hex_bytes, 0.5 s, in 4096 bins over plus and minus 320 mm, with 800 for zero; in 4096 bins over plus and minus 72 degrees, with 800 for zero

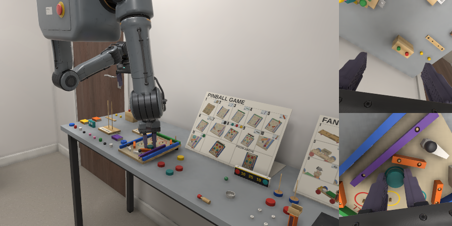R -74 498 1153, 5 100 5, -97 6 -25, 30. L -224 284 1527, 11 97 20, -94 4 33, 94. Base. Camera 536, 1 28 96, 100 -3 0

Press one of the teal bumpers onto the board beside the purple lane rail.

80080280880C7FA7FEFFF800800800800800800000800800800
